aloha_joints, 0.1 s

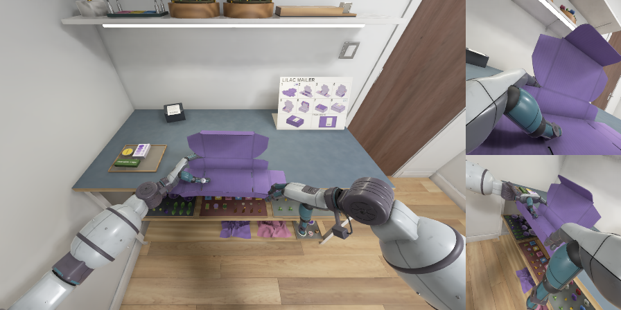R joints 18 51 -9 139 57 -66 7, 462 -178 902, -2 18 -98, 77 63 10, 119, tips 22 -14 152, 30 129 154, 6 130 155. L joints 32 40 -28 98 128 -17 -34, 699 128 849, 23 -89 -38, -91 -5 -42, 89, tips 34 -8 155, 30 -118 154, 6 -116 155. Torso joints 481. Base. Head 0 45. Camera 194 0 1447, 71 0 -70, 0 -100 0
[0.552, 0.695, -0.485, 1.714, 2.228, -0.290, -0.591, 0.75, 0.034, -0.008, 0.155, 0.030, -0.118, 0.154, 0.006, -0.116, 0.155, 0.313, 0.889, -0.165, 2.422, 0.998, -1.160, 0.115, 1.00, 0.022, -0.014, 0.152, 0.030, 0.129, 0.154, 0.006, 0.130, 0.155, 0.481, 0.000, 0.000, 0.000, 0.002, 0.784]

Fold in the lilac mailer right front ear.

[0.538, 0.663, -0.467, 1.697, 2.225, -0.304, -0.628, 0.81, 0.022, 0.000, 0.154, 0.030, -0.116, 0.154, 0.006, -0.115, 0.155, 0.298, 0.883, -0.204, 2.341, 1.017, -1.099, -0.007, 1.00, 0.021, -0.014, 0.152, 0.030, 0.130, 0.154, 0.006, 0.130, 0.155, 0.481, 0.000, 0.000, 0.000, 0.000, 0.784]
